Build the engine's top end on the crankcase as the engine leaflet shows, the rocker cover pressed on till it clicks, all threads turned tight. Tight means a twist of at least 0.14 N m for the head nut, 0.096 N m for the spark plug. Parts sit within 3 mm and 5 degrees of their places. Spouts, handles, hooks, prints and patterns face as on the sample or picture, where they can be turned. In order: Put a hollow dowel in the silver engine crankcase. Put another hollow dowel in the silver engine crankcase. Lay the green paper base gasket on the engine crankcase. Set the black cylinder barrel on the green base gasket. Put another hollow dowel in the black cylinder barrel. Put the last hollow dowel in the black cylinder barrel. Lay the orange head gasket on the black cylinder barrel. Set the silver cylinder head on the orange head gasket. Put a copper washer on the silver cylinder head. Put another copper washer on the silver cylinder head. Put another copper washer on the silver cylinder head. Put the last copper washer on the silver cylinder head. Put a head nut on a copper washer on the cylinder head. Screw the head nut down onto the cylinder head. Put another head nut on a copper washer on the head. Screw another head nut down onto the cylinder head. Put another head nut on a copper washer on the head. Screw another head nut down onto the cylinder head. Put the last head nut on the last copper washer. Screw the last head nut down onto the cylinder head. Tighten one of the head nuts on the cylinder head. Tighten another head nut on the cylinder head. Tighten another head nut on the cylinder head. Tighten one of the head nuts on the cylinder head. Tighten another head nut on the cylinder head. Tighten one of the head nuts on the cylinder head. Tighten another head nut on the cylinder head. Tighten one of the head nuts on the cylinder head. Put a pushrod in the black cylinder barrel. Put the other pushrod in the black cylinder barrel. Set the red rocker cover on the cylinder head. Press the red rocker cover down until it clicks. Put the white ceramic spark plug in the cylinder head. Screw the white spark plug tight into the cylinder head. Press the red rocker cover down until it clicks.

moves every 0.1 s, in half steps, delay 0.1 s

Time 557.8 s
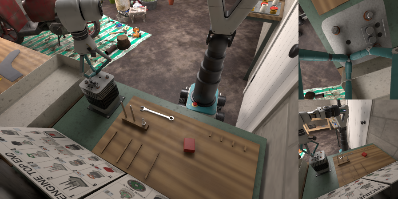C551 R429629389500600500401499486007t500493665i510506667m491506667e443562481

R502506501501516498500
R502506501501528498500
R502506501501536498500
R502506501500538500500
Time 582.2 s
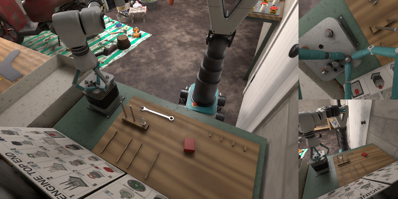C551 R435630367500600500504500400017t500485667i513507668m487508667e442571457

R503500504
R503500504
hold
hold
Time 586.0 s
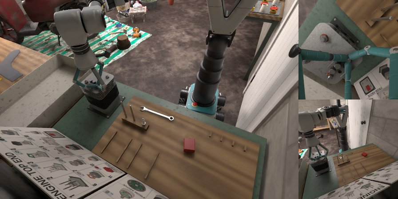C551 R435630367499600497471497404003t500495667i508503668m492504661e442571459

R505502498505510498500
hold
Ri469485476
hold
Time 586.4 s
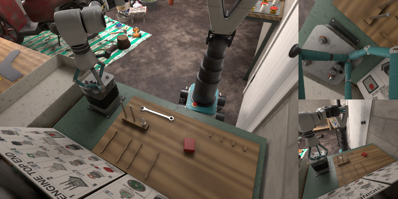C551 R435630367499600497466497406003t500495667i508502668m492504661e442571460

hold
Rt500521484i472486479m523487489
Rt500509492i484493489m513493498
Rt500495499i499502498m500501505
Rt500490501i505505500m495504507
Ri506507500m493505508
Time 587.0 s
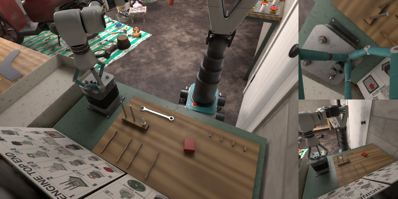C551 R435629367499600498466498406005t500491666i509502667m493504661e442571459

Rm492505509
Rt500499500i502502500m495503507
Rm496504507
R504506502m496505507
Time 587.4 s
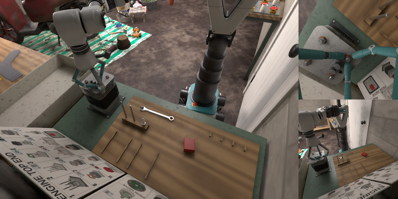C551 R435629367500600499466499406017t500485668i514508668m488505663e442571458

Rm496505508
Rm495506508
Rm495506509
Rm494506509
Rm494507510
R502508501503498499500t500498500i501501500m492508510
R502506501503486499500m491509510
R502504501503468499500m490509510
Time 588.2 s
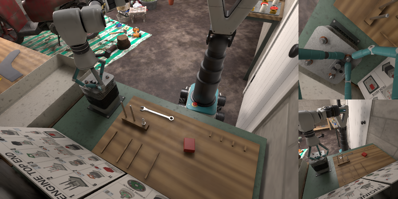C551 R435628367500600500467499406018t500484668i514508668m488506665e442571458

R502504501500448500500m490510510
R500502500500438500500m495504503
R502502501500450500500m496503501
R500506500
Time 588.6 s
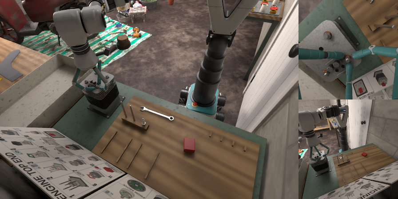C551 R435629367499600500493500400024t500483668i515509668m484512671e442571458

Rm498500500
Rm499498500
Rm500497500
Rm502497500
Rm503497500
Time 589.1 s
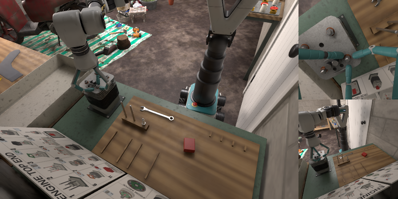C551 R435629367500600500502500400025t500483668i515509668m481512669e442572457

Rm503496500
Rt500505500i496497500m505496499
Rm505497499
Rt500505500i496497500m505497499
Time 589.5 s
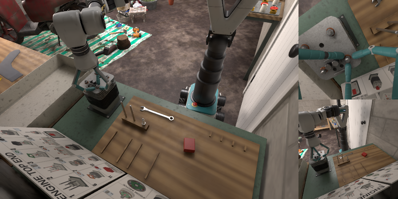C551 R435630367500600500502500400018t500485667i513507668m485508668e442572457

Rt500505501i496498500m505497500
Rt500504500m504497500
Rt500500499i499500499m501500499
Rt500505495i492495494m508495494
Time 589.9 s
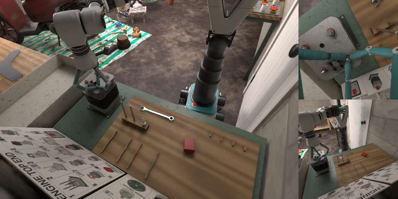C551 R435629367500600500502500400010t500490668i510505668m489506668e442572457

Rt500513491i483490489m517491489
Rt500518489i479488486m521488486
R504500502500500500500t500515491
R504500502500510500500
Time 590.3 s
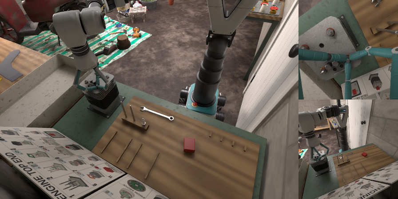C551 R435630367500600500502500400007t500492664i508504666m490506666e442572457

R504500502500526500500
R502500501500542500500e499496502
R503500499500552500500
R503500499500548500500
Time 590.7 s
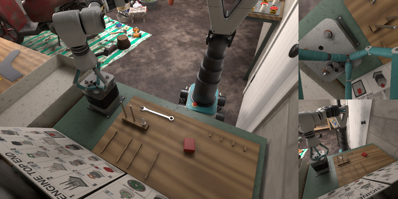C551 R435629367500600500488500401007t500492664i509504667m491507667e442572458

hold
Rt500514492i478490485m520487486
R504502500500508500500
hold
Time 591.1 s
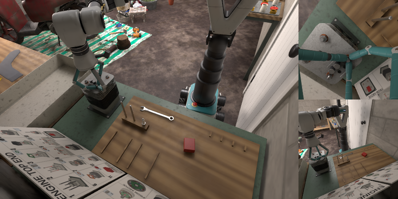C551 R435629367500600500473500404008t500492664i510504667m491507666e442571458

hold
hold
R504502500500516500500i477491485m519485485
R504502500500528500500
R504502500500538500500
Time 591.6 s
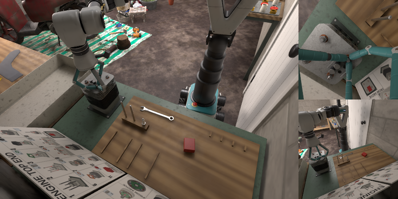C551 R435629367500600500471500404008t500492664i510504667m491508666e442571458

R504502500502538501500
R504502500502530501500t500514493i475492484m519483485
hold
hold
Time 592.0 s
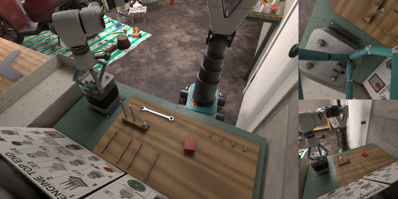C551 R435629367500600500454500411009t500492664i510503667m491509667e442571457

hold
Ri474494483m518481484
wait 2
Rt500507497i486497493m510490493
Rt500499500i499500500m501500500
Ri501500500m500500501
Rt500498500i502501500m499501500
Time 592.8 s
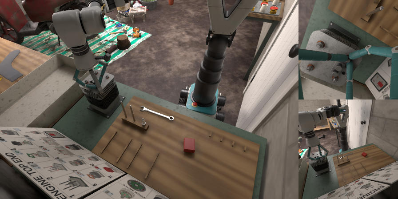C551 R435629367500600500451500413009t500491664i510503667m491509667e442571457

Rt500497501i503501500m498501500
Rt500498501i502501500
hold
Ri501501500
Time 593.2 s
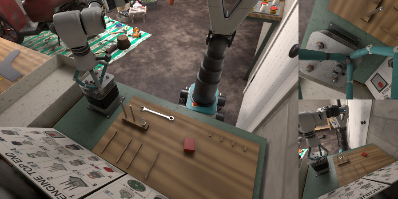C551 R436630367500600500451500413014t500488664i513504667m489511667e442572457

Ri502502500m499499500
Rt500498501i501503500m498498500
Rt500498502
Rt500498502
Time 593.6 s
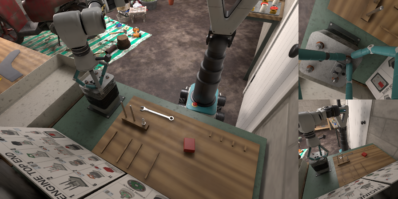C551 R435630367500600500450500413016t500487665i514506667m488509667e442571457

R502494501m499499501
R502484501t500499501
R501468503500502500500
R492448507500508500500
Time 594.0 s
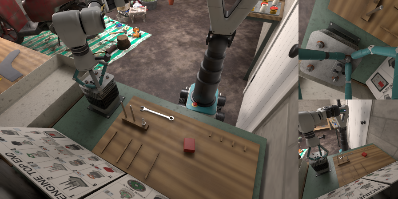C551 R435629367500600500450500413018t500485667i514507667m487508668e442571457

R479438514500518500500i500501501
R466448523500528500500
R456466529500536500500
R450484530500542500500
